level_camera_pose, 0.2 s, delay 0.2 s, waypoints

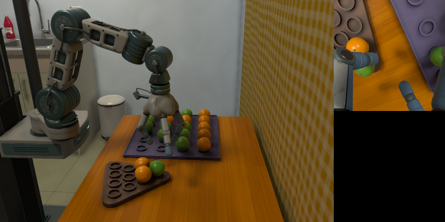R -30 467 922, 0 100 0, 98 0 18, 58, tips 0 -39 157, 124 0 138, 0 39 157, -124 0 138. Base. Camera 580, -1 37 93, 100 3 0
R492617480500600500598500518058t500500500i500500500m500500500r500500500 B500500500

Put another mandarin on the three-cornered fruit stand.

R506617490500600500599500489059t500499500i499500500m500501500
